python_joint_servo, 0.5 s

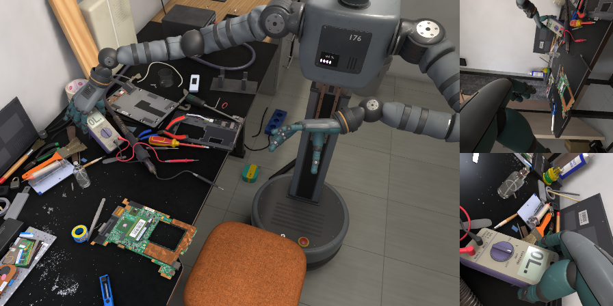R joints 7 63 28 41 58 -55 -44, 312 -711 80, -11 -21 -97, 94 -34 -4, 58, tips 18 12 127, 28 90 128, 2 80 130, -13 78 122, -33 110 99. L joints 70 43 -97 137 5 -41 21, 369 -54 197, 70 -26 -67, 9 96 -28, 96, tips 12 14 122, 21 -106 124, 4 -106 126, -13 -107 122, -38 -123 85. Torso joints 712. Camera 1020 -11 907, -64 -21 -74, -32 95 1
right.servo_j([0.130, 1.100, 0.494, 0.711, 1.015, -0.961, -0.762])
right.gripper.move(0.058)
right.move_thumb(0.018, 0.012, 0.127)
right.move_index(0.028, 0.090, 0.128)
right.move_middle(0.002, 0.080, 0.130)
right.move_ring(-0.013, 0.078, 0.122)
right.move_little(-0.033, 0.110, 0.099)
left.servo_j([1.229, 0.759, -1.685, 2.397, 0.094, -0.716, 0.362])
left.gripper.move(0.096)
left.move_thumb(0.012, 0.014, 0.122)
left.move_index(0.021, -0.106, 0.124)
left.move_middle(0.004, -0.106, 0.126)
left.move_ring(-0.013, -0.107, 0.122)
left.move_little(-0.038, -0.123, 0.085)
torso.move(0.712)

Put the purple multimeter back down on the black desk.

right.servo_j([0.128, 1.100, 0.495, 0.713, 1.015, -0.962, -0.762])
right.gripper.move(0.074)
right.move_thumb(0.010, -0.005, 0.124)
right.move_index(0.028, 0.095, 0.127)
right.move_middle(0.001, 0.098, 0.130)
right.move_ring(-0.013, 0.095, 0.122)
right.move_little(-0.033, 0.115, 0.095)
left.move_little(-0.038, -0.123, 0.084)
